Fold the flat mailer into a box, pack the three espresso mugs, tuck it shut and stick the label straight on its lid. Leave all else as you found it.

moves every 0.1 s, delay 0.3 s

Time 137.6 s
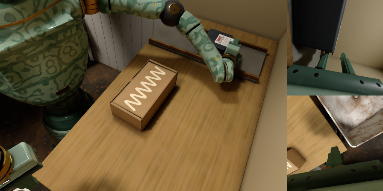C554 R438620277504600504420506440000e368591272 L603643426549510586506401508031e528603419

L499499500500500500496
L500499500
L500499500500500500496
hold
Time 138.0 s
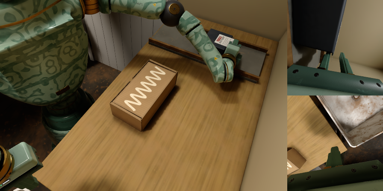C554 R438620277504600504420506440000e368591272 L603643426549510586506401508023e528603419

L499500501500500500496
hold
L500499501500500500496
L500499500
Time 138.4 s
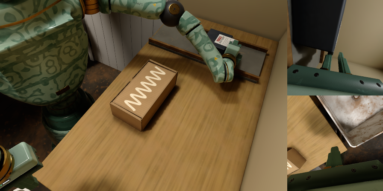C554 R438620277504600504420506440000e368591272 L603643426549510586506401508015e528603419

L500499500500500500497
hold
L499499501499500500497
hold
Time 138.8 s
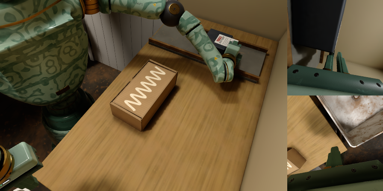C554 R438620277504600504420506440000e368591272 L603643426549510586506401508006e528603419

L499498501499500499500
L499494501496499493500
L498488501492498488500
L496482502489498485500
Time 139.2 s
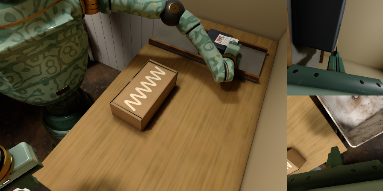C554 R438620277504600504420506440000e368591272 L603643426550511586505401509001e528602420

L493479504489498484500
L490476507489498484500
L489474509490499485500
L489475510491505491500
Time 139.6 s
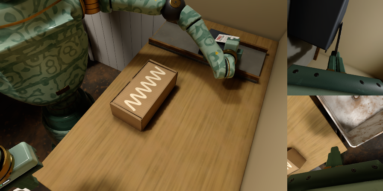C554 R438620277504600504420506440000e368591272 L602637427550512586486404522000e529598425

L489477509493512498500
L487479508494516502500
L485480507495517503500
L482485503495516503500
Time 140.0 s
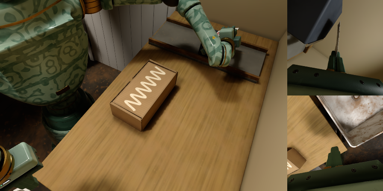C554 R438620277504600504420506440000e368591272 L597627430557517580476410536000e529591441

L479491500495516503500
L477495497495517503500
L477497496495517503500
L477499495494516503500
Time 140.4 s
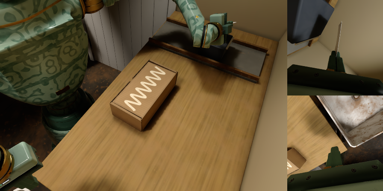C554 R438620277504600504420506440000e368591272 L590622431574526562490413548000e523589461

L479500494495515502500
L487500496497510501500
L495500499
hold
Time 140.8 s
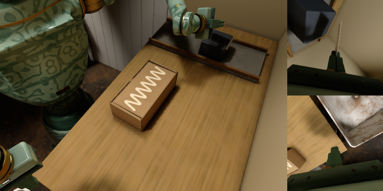C554 R438620277504600504420506440000e368591272 L580621429585533541505417556000e515592475

hold
hold
hold
L500499498
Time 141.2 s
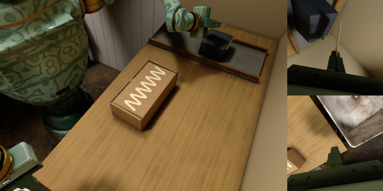C554 R438620277504600504420506440000e368591272 L579621428586534538507418556000e514593477

L500499495500501500500 B499501502
L501499490 B497502505
L501500486500502500500 B496503508
L501500481500502500500 B495504510
L502500476500503500500 B493505512
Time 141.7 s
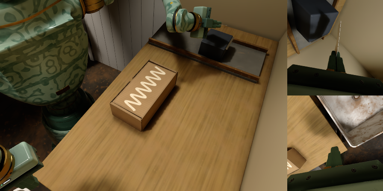C554 R439620278504600504420506440000e368591272 L579621428586534538508418556000e515592476

L502500471500503500500 B492506514
L502499469500503500500e515489475 B491506516
L502500465500504500500 B490507518
L503499461499504500500 B489508520
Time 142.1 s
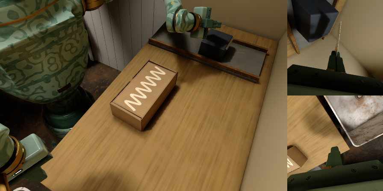C554 R443620283504600504422506437000e373591275 L579621428586533537508418556000e517590476

L502500458499504501500 B488509522
L503500456500505501500 B488509523
L503500454500505500500 B487509524
L502500453500505500500e512493460 B487509524
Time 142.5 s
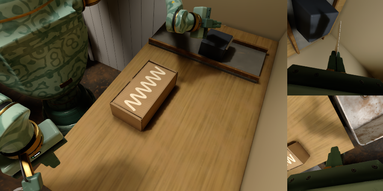C554 R449620291504600504426506433000e379591280 L579621428586534538507418557000e519586476

L502499452500505500500e510491462 B486510524
L503499453500505500500 B487510524
L503500454499505500500 B487510524
L503500454499505500500 B487509524
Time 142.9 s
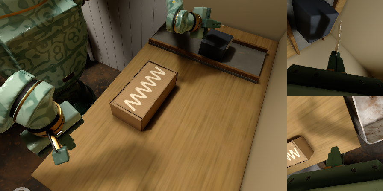C554 R456620302504600504431506428000e388591286 L579621428586534538507418556000e519583475

L502499455500505500500 B487509523
L502499458500505500500 B488509522
L502500460500505500500 B489508521
L503500464500505500500e501497471 B489507519
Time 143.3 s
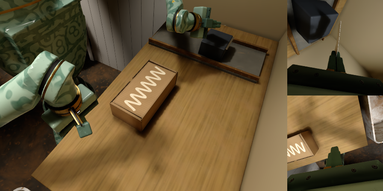C554 R463620314503600504436506423000e395591292 L579621429586534539507418556000e517583475

L502499466500504500500 B490507517
L501498470500503500500 B491507515
L501500475499503500500 B493506514
L502501479500503500500 B494504512
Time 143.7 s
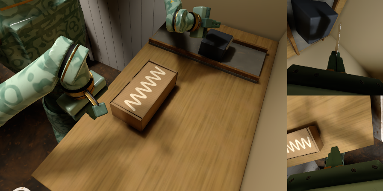C554 R467620323503600505441506420000e401591298 L579621429586534538507418556000e513582475

L501499484 B496503509
L500499488500501500500 B497502506
L500499493
hold
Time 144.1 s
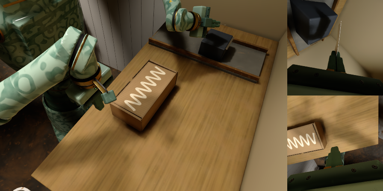C554 R470620329503600505444506418000e405591302 L579621430586534539507418556000e511583475

hold
hold
hold
R511499502 L482500487499506498500
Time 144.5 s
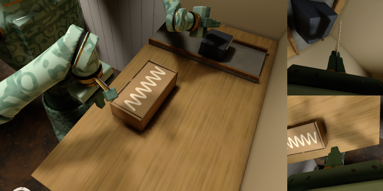C554 R470620330503600505444506417000e405591303 L579621430586534538507418556000e510583474

R522499503499500500500 L465501473498513496500
R527499504 L456501466498516494500
R527498504499500500500 L457501467498516494500e500499496
R527498503 L456502465498516495500e499498490
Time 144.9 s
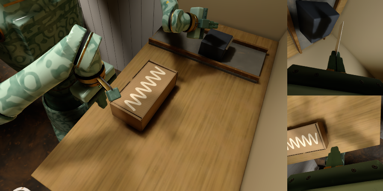C554 R474620331503600504444505417000e409591304 L572621424590532530510418557000e510583475

R527498503499500500500 L456502465498515495500
R527498504 L456501466497515494500
R528499505499500500500 L456502466497516494500
R527500507499500500500 L457502466498516495500e498505481
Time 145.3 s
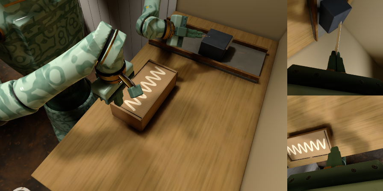C554 R486620332502600504444504417000e419590311 L555622410596525508516419556000e510583472

R526500510 L456502465498516495500e497504478
R524500513499500500500 L456501466498516495500e496505477
R523501516498499500500 L456502466498516495500e495507477
R521502519 L457501466498516494500e493507474
